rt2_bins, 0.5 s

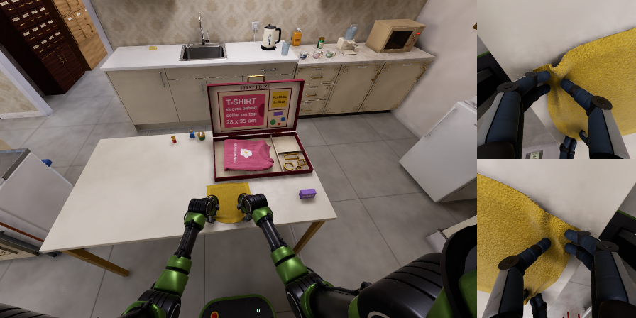R 529 -84 19, 0 0 -100, -90 -44 0, 21, tips 0 -17 145, 12 21 147, -12 20 147. L 535 80 20, 1 0 -100, 90 -43 1, 15, tips 0 15 146, 12 -18 147, -12 -16 147. Base. Head -6 49. Camera 109 -8 937, 66 -7 -75, -10 -100 0

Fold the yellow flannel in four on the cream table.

0 132 130 128 128 128 128 255 128 133 128 128 123 128 128 123 128 133 126 128 128 128 128 255 128 122 128 128 134 128 128 133 128 128 128 128 128 128
